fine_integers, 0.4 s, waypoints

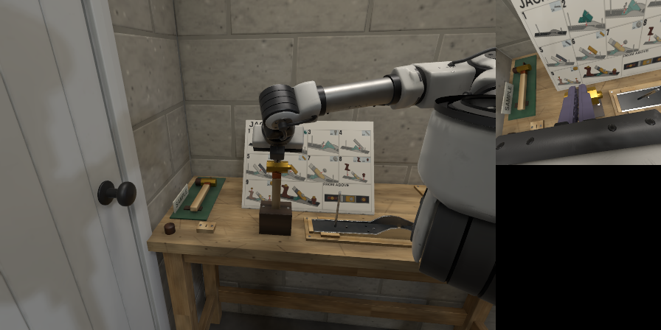R 693 -154 1050, 54 -48 -69, -67 -74 -1, 4. Base. Camera 208 273 1294, 76 -52 -39, -57 -82 -1
69270,-15426,105015,24815,-9541,10668,414,0,0,0

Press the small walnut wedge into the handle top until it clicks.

69280,-15560,104553,24976,-9577,10347,0,5,0,-1
